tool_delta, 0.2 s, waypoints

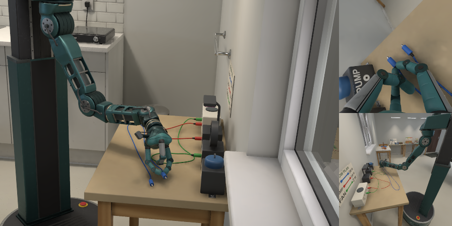R 11 689 1366, 20 74 -64, -25 67 70, 16, tips 0 29 105, 9 5 149, -9 5 149. Base. Camera 1487, 2 33 94, 100 -5 0

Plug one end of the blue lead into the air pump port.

R498487490507494489485t500500500i488495493m511495493 B500500500
